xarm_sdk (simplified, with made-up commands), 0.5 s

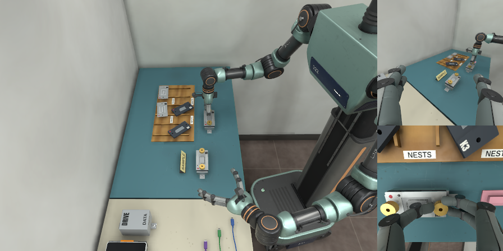R 457 -369 34, 0 0 -100, -22 -98 0, 15, tips 0 -18 128, 12 10 129, -12 18 131. L 575 163 224, 37 -91 -19, -93 -38 0, 126, tips 0 75 145, 12 -74 147, -12 -74 147. Base. Camera 757 625 1095, -12 -65 -75, -97 23 -4
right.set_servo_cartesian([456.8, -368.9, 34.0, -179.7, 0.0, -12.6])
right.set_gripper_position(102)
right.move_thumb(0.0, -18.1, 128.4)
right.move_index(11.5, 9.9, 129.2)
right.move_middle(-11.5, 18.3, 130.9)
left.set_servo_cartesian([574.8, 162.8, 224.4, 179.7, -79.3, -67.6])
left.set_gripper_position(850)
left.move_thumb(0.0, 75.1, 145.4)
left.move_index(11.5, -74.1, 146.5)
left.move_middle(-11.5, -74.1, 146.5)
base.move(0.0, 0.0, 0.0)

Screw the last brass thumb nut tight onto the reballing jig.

right.set_servo_cartesian([453.0, -368.5, 34.7, -179.7, 0.1, -31.4])
right.set_gripper_position(1)
right.move_thumb(0.0, -15.1, 127.7)
right.move_index(11.5, 6.1, 128.0)
right.move_middle(-11.5, 15.2, 130.1)
left.set_servo_cartesian([573.6, 163.0, 225.0, 180.2, -79.4, -68.1])
base.move(-0.2, 0.0, 0.0)
